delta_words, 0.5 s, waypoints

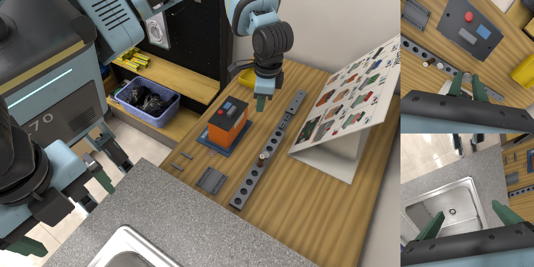R -210 363 124, 0 100 0, 65 0 76, 110. L 145 546 505, 0 100 -1, 21 1 98, 23. Base. Camera 692, -5 80 59, 100 6 0

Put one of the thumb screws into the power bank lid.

R right 0 L left 44 up 6 away 38 ccw 61 tipleft 1 close 11
